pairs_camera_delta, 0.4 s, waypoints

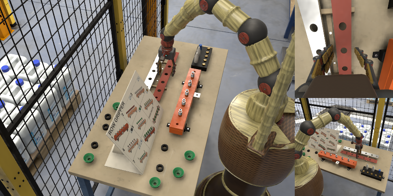R 116 -159 1923, 2 69 72, 95 21 -23, 70. Base. Camera 2136, -2 -69 -72

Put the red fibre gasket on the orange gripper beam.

position x=+0 y=+0 z=+1 grip=-32
